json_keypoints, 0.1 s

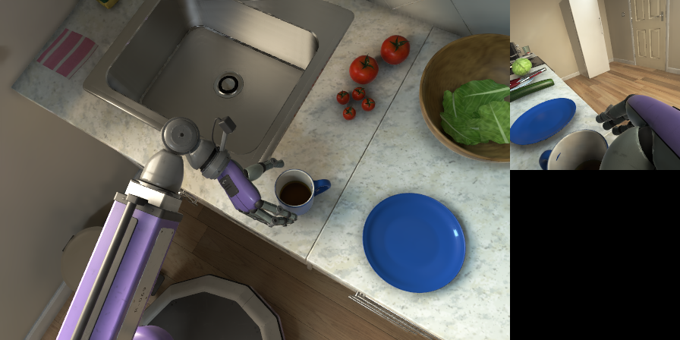R 324 -444 98, -4 -77 -63, -100 5 1, 93, tips 15 -10 122, 21 103 119, 4 105 123, -13 105 119, -28 102 98. Camera 119 -431 858, 33 4 -94, -24 -96 -13
{"arm": {"points": [328.5, -350.9, 173.3, 380.2, -446.5, 97.2, 267.2, -441.2, 97.9], "thumb": [14.9, -9.8, 122.0], "index": [21.3, 103.4, 119.0], "middle": [4.0, 105.1, 122.9], "ring": [-12.5, 105.4, 119.4], "little": [-28.3, 101.5, 98.4]}}

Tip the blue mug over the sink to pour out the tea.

{"arm": {"points": [328.3, -360.6, 139.9, 376.4, -464.3, 72.7, 263.6, -455.1, 73.0], "thumb": [14.8, -9.7, 122.0], "index": [21.3, 103.4, 119.1], "ring": [-12.6, 105.3, 119.5]}}
